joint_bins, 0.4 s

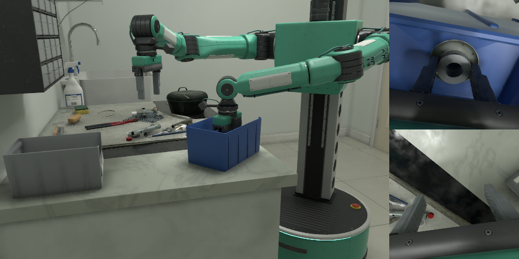R joints 91 31 -73 50 79 -103 -82, 778 -356 943, 0 0 -100, 99 15 0, 86. L joints 84 -7 -99 57 -90 80 -31, 643 -139 747, 0 0 -100, -100 10 0, 46. Torso joints 504. Camera 1622 358 1128, -81 -52 -27, -53 84 -2

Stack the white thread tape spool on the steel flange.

128 128 128 128 128 128 128 199 128 128 128 128 128 129 128 139 128
